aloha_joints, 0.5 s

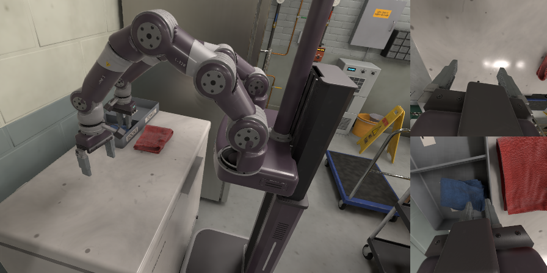R joints -12 60 8 62 -6 47 105, 593 -94 928, 6 -7 -100, -100 -2 -6, 29. L joints 5 38 11 92 0 39 -15, 499 224 978, 0 0 -100, -17 -99 0, 94. Torso joints 769. Base. Camera 82 728 1484, 14 -83 -54, -97 -23 10
[0.082, 0.670, 0.198, 1.599, 0.005, 0.675, -0.257, 1.00, -0.208, 1.043, 0.145, 1.080, -0.106, 0.825, 1.835, 0.31, 0.769, 0.000, 0.000, 0.000]

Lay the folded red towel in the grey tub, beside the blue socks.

[0.082, 0.672, 0.198, 1.597, 0.005, 0.676, -0.257, 1.00, -0.195, 0.870, 0.177, 1.229, -0.052, 0.786, 1.601, 0.31, 0.769, 0.000, 0.000, 0.000]
